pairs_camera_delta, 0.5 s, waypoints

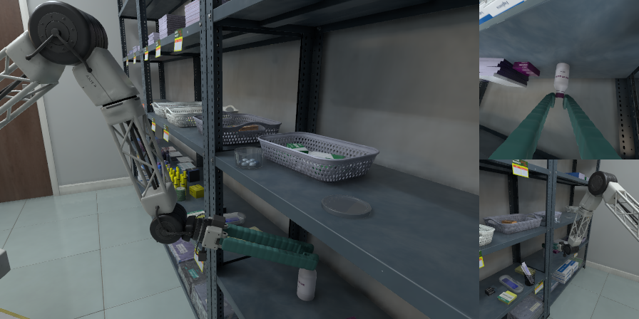R 198 283 853, 96 26 11, -3 -26 96, 27. Camera 644, 1 -96 -27

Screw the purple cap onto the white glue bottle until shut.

position x=-1 y=+0 z=+1 rotation rx=+0.5 ry=+6.9 rz=+2.4 grip=+15
